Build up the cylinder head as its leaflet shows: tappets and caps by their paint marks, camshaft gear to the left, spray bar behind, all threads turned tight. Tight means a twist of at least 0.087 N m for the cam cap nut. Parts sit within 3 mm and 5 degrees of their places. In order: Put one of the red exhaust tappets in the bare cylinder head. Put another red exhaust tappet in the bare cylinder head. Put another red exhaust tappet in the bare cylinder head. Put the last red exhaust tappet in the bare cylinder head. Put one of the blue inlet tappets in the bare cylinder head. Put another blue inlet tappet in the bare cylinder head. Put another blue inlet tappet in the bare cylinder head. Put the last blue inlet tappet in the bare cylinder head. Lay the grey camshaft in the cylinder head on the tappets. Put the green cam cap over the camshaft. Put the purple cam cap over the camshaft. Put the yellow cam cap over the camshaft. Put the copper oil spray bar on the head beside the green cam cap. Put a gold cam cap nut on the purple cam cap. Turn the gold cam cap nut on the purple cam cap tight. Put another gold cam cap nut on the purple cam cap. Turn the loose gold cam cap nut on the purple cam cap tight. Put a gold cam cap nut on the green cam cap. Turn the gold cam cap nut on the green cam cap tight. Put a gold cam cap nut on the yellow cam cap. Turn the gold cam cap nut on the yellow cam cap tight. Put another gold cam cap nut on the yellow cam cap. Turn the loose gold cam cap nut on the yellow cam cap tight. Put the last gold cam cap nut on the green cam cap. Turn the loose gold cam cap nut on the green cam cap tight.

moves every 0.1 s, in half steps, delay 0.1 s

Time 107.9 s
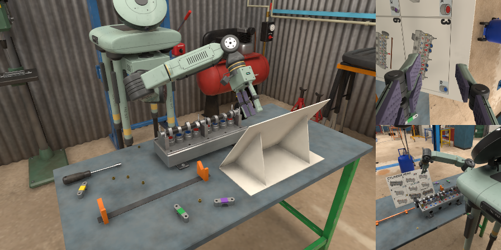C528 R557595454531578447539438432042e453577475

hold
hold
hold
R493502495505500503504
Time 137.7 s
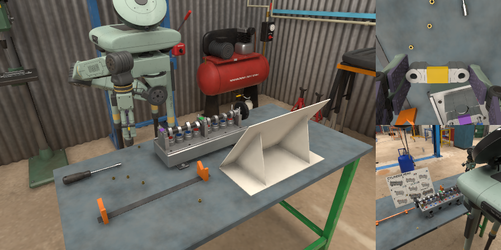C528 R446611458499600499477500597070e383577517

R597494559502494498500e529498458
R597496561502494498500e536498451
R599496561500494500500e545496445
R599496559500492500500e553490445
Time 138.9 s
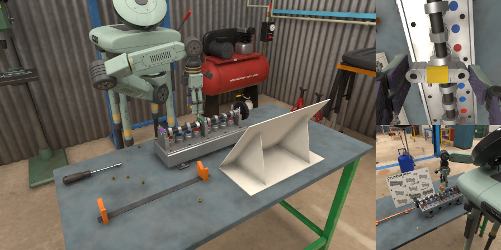C528 R507608496499600499464501593070e420569487

R597498559e619504463
R595500560500496500500e620502476
R597502559500494498500e626512478
R599504559500492498500e623506493
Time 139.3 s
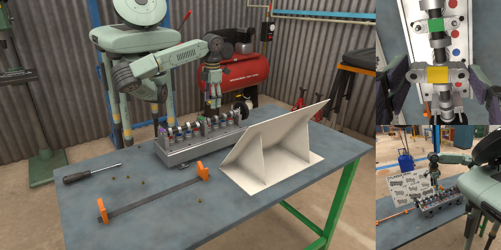C528 R526608508499600500461500592070e445570479

R597506559502492498500e613500505
R592510558502490498500e615516507
R578518546500490498500e599524506
R560526536500490498500
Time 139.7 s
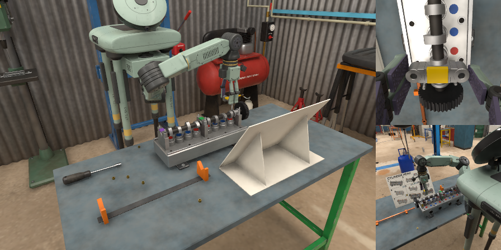C528 R547609521499600500455500589070e471571479

R534526520500492498500
R513524506500494498500
R502516498
hold
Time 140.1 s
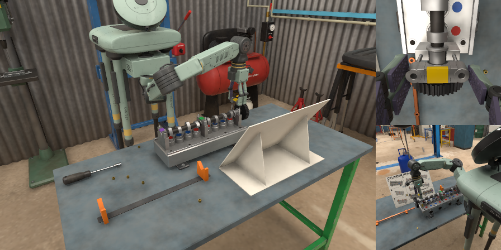C528 R555614526500600500450500587070e481574480

hold
hold
R500500500
R498502500500504500500
R498506500
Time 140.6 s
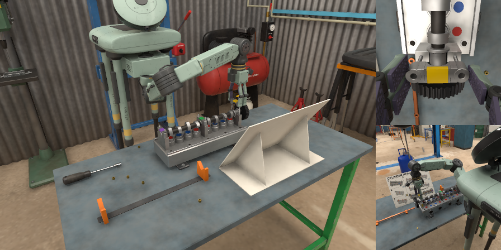C528 R555615526500600500450500587070e480575480

R500510500
R500512500
R500510500
R500510500
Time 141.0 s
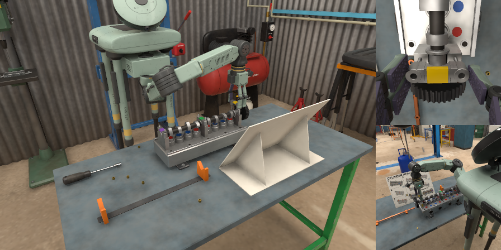C528 R555617526500600500451500587070e480575479

R500512500
R500512500
R500512500
R500512500
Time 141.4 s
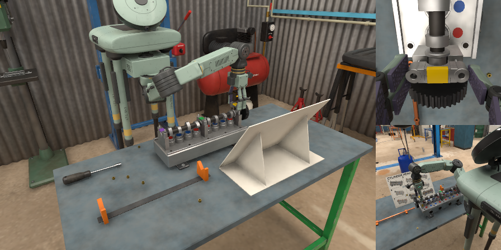C528 R555620526500600500451500587070e480576479

R500512500
R500510498
R500510498
R500510500
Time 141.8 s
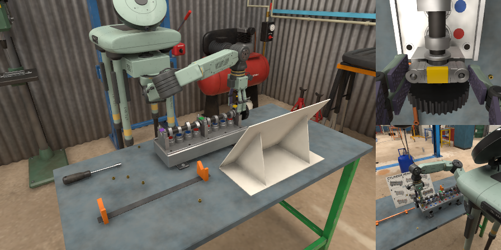C528 R555622526500600500451500587070e480577478

R500512500
R500512500
R500512500
R500508500
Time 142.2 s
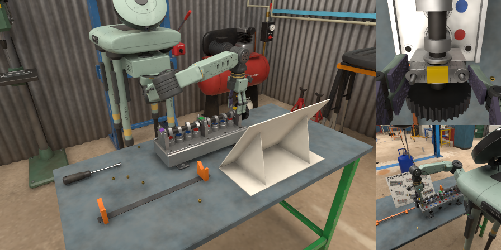C528 R555625526500600500451500587070e480578478

R500504500
hold
hold
R500500500
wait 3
R500500500500500500510
R500500500500500500509
hold
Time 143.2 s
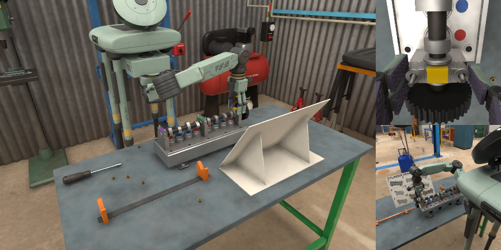C528 R555625526500600500451500587071e480579478

hold
hold
hold
R500488500
R500472500
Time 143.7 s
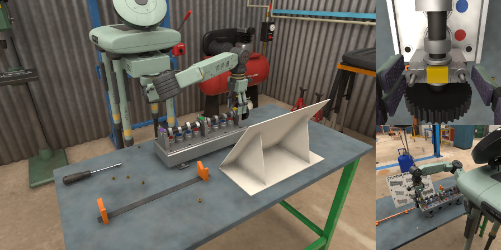C528 R555625526500600500451500587079e480579478

R500448502
R504430501500500500490
R525432505
R549454511500500500484
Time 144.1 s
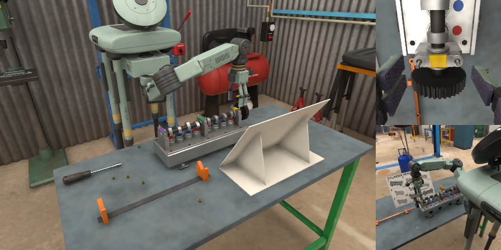C528 R556613526500600500452500587078e480575480

R581480517
R599502520500500500489
R612518524500498500500
R612530524500498500491
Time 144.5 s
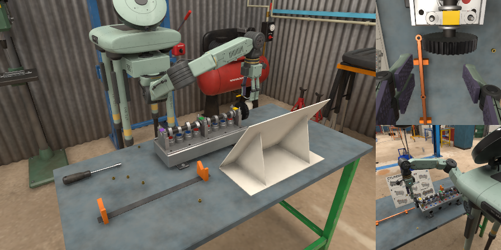C528 R573610529499600500451499587058e494572487

R610540522
R606550521499500496489
R595564521
R583578517500500498489
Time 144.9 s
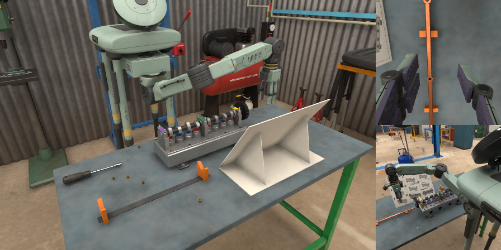C528 R595619534499600501451499587044e513577498

R568594514
R553604510500498498490
R536604506
R521598504
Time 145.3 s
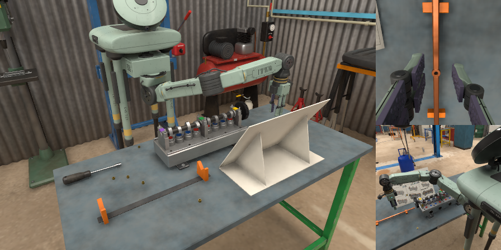C528 R608638536499600501450499587030e524586505

R508574500
R502548500
R500522500500500498500
hold
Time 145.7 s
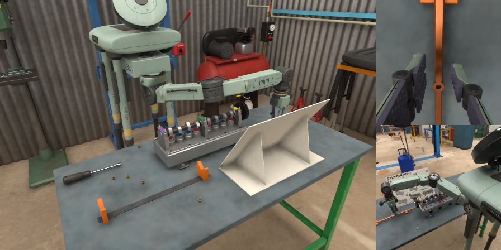C528 R609651537499600500450499587030e526594504

hold
hold
R498510500
R498522500500500500497
R498528500
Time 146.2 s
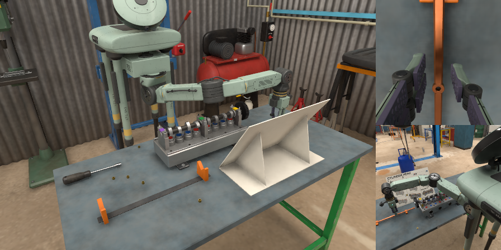C528 R609653537500600500450500587030e526595504

R500526500
hold
R500506500
R500500500
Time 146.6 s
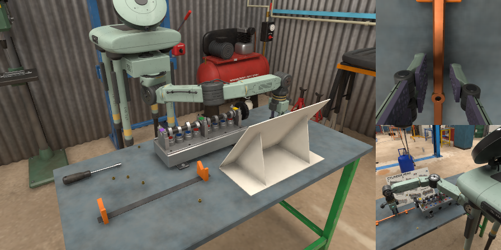C528 R609657537500600500450500587027e526597503

R500500500500500500479
hold
hold
hold
hold
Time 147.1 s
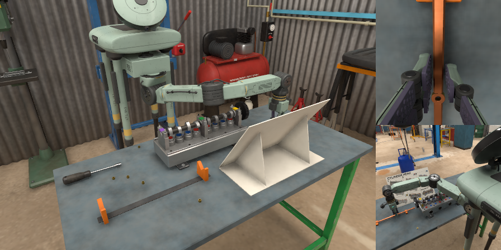C528 R609657537500600500450500587012e526597503

hold
hold
hold
hold
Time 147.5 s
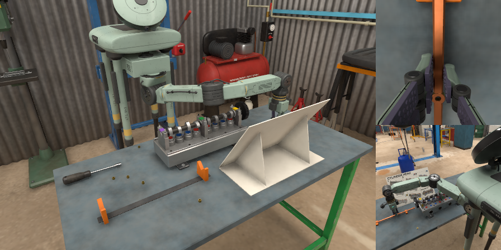C528 R609657537500600500450500587011e526597503

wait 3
R500492500
R500482500
R500466500
R500452500
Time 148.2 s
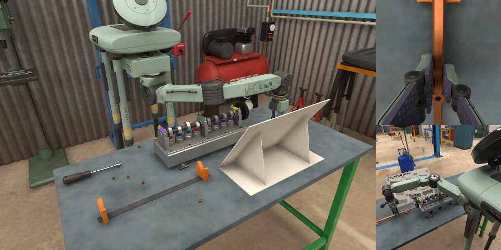C528 R609655537500600500450500587011e526596503

R500432500
R500420500
R500412500
R500410500
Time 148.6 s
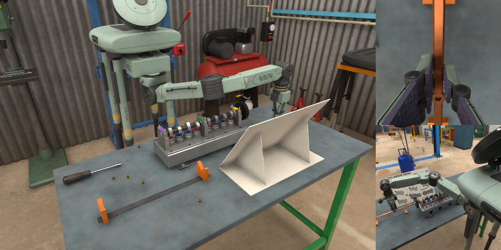C528 R609642537500600500450500587011e525590505

R500406500
R498408500
R494416499
R487428494
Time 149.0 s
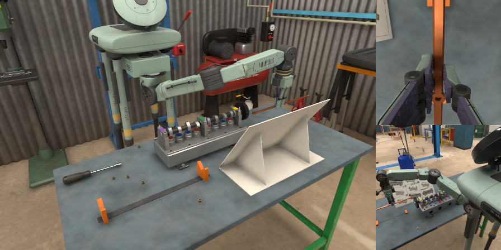C528 R609623537500600500450500587011e525582510

R471448487
R455466478
R435480469
R424490463
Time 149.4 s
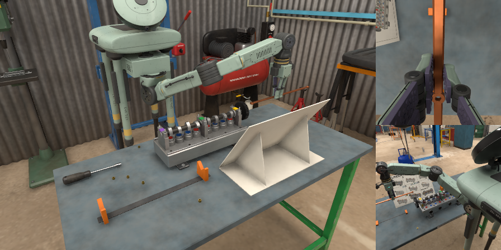C528 R604612534500600500450500587011e521576508

R417496461
R415496461
R413496461
R415496461
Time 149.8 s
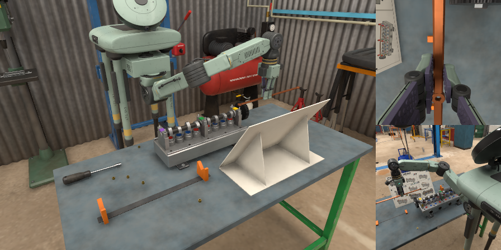C528 R587610527501600500450500587011e506573494

R418496462
R415496461
R413496461
R415496461
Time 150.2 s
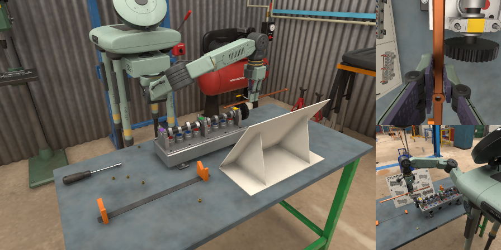C528 R570610519501600500450500587011e489572485

R415496461
R415496461
R417496461
R417496461
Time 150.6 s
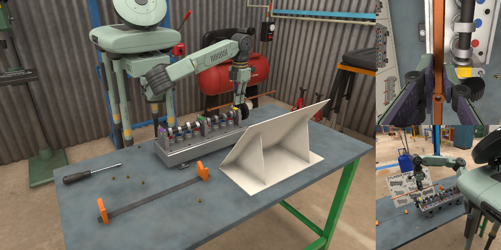C528 R552609511501600500450500587011e471573478

R417496461
R415496461
R415496461e419526491
R415496461e418524495
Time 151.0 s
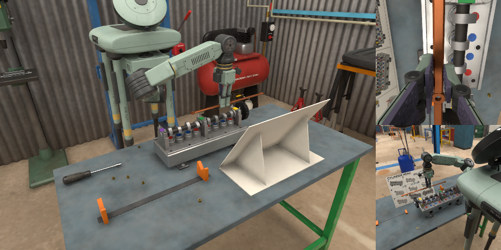C528 R535608503501600500450500587011e454577475

R418496462e410502511
R420496464e408496519
R431506468e422506517
R446518473e436508516
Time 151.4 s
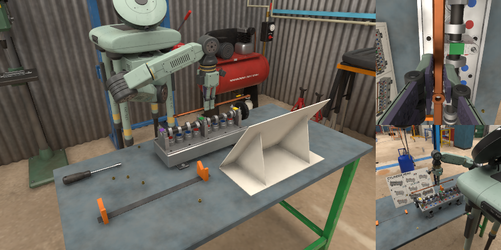C528 R517607495500600500450500587011e435579476

R466532482e448498518
R480540492e466502513
R491532498
R498522498
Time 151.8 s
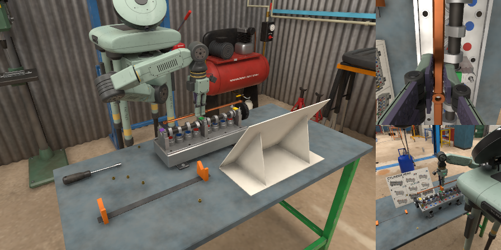C528 R509613491500600500450500587011e424580479

hold
R500502500
R500500500
hold
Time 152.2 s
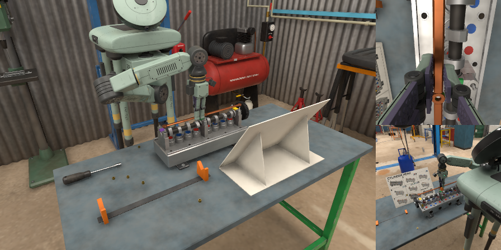C528 R509616491500600500450500587011e423581479

hold
R500500500
R502502500
R502506500
R500508500
R500510500
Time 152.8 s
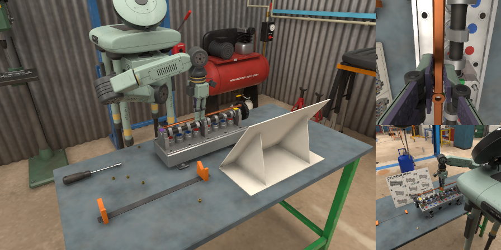C528 R509617491500600500450500587011e424582479

R500510500
R500510500
R500510500
R500510500
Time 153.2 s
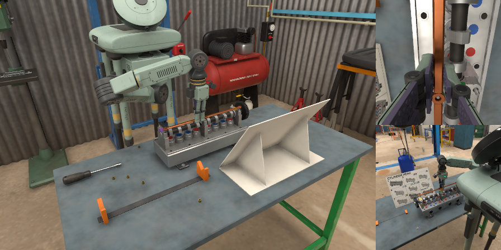C528 R509619491500600500450499587011e423583479

R500510500
R500510500
R500510500
R500508500
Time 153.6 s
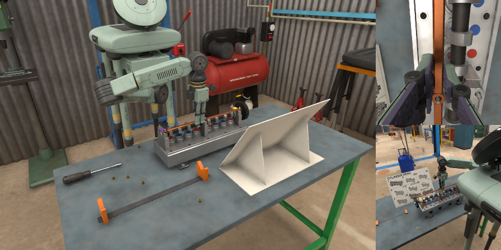C528 R509621491500600500450500587011e423584478

hold
hold
R500500500
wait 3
R500500500500500500510
R500500500500500500508
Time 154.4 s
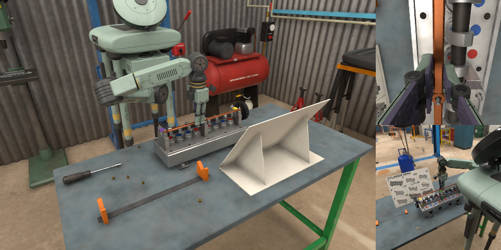C528 R509622491500600500450500587011e423584478

hold
hold
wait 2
R500488500
R498476498
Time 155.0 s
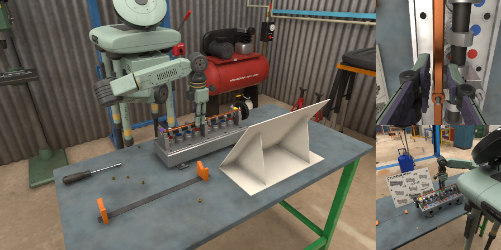C528 R509622491500600500450500587019e423584478

R495462497500494500500
R487456494500486500500
R462462481500476500500e464482523
R435474467500470500500e435492534
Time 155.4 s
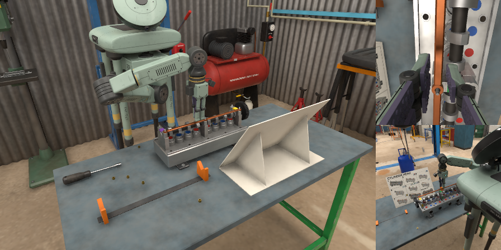C528 R508615490500600500446500584019e423582479

R412486455500470500500e414494551
R401496451500474500500e404494565
R397502448500478502500e408490572
R399504450500482502500e421498568
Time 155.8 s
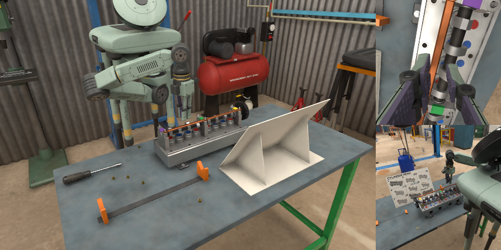C528 R491611482501600500430500571019e406581489

R399508448498484502500e430498570
R394510447498484500503e435510565
R397512448500482500503e446508561
R399516448500480502503e455500561
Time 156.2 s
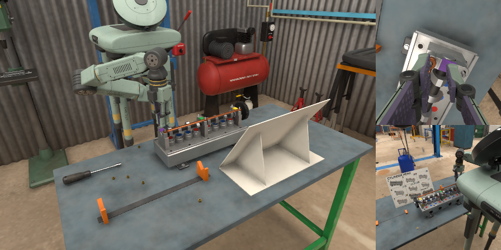C528 R469613471501600500422500562019e390581504

R399522448498478502500e460502558
R399528450498476502500e466510549
R405538451498474500500e470522536
R410548452500472500500e474516535
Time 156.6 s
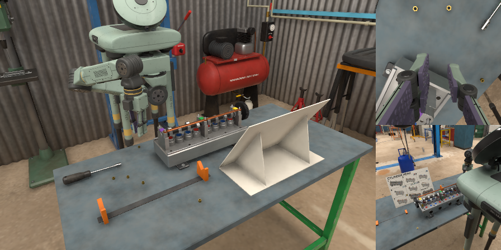C528 R448617461500600500413500549022e382583515

R414562455498470502500e477526527
R422574462498468502500e479534520
R437590467498468500500e481530520
R452598474498468500500e485530515
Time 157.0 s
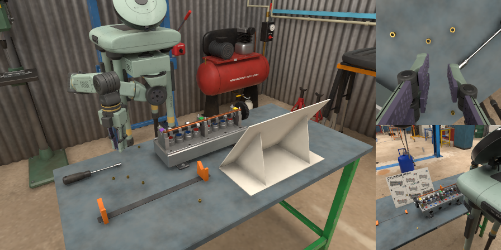C528 R430629452500600501405500530022e376589521

R470598483498470502500
R484594489498474502500
R495568495498484500500
R500544500500492500500
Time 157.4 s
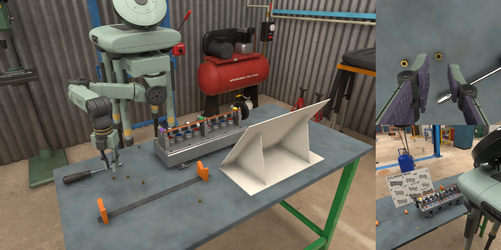C528 R422649448500600500400500509022e374597523

R502520500
hold
R500500500
hold
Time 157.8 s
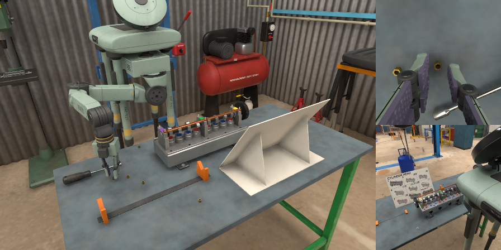C528 R422655448500600500400500506022e373600523

hold
hold
R500508500
R502516500500498500500
R502522500
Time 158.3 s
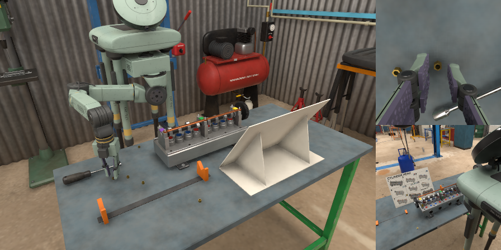C528 R422656448500600500400500506022e373600523

R500520498
R500514500
hold
hold
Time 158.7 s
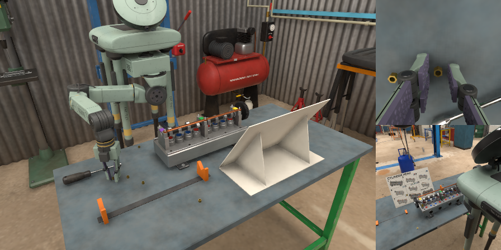C528 R422660448500600500400500505022e373602523

R500500500498500500485
hold
hold
hold
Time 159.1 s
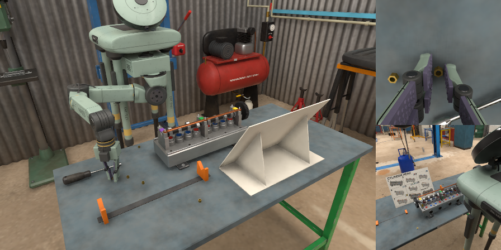C528 R422660448500600499400500505011e373602523

hold
hold
R500500500502500500497
hold
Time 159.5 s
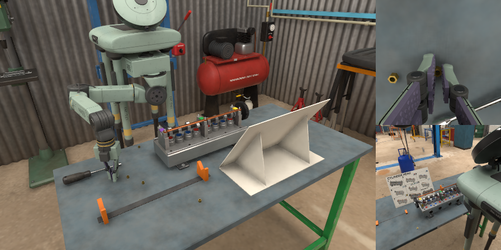C528 R422660448500600500400500505007e373602523

R500500500500500500500
hold
hold
hold
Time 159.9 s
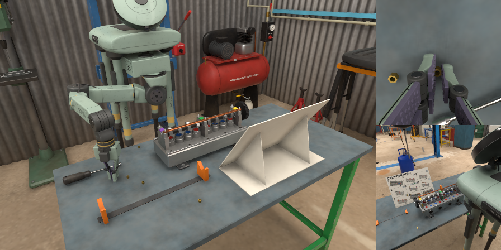C528 R422660448500600500400500505006e373602523

hold
R500488500
R502474502500498500500
R509454506500488500500
R519438515500478500500
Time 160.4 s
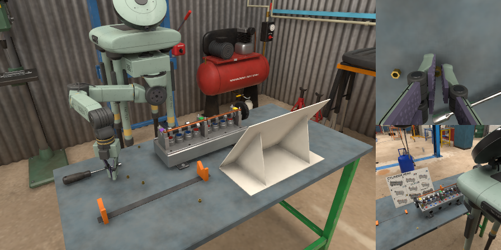C528 R423656448500600500400500504006e373601523

R536426528500474500500
R552426541500474500500
R562430549500472500500
R566436551502472500500
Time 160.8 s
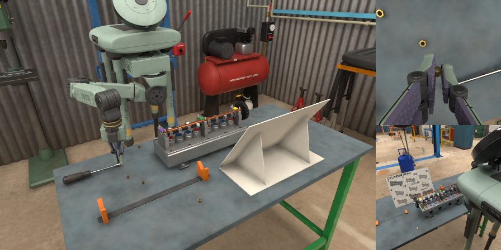C528 R431641454500600499401500485006e374594523

R569436552502472500500
R569438552502472500500
R569438554502472500500
R569438554502472500500e523462481
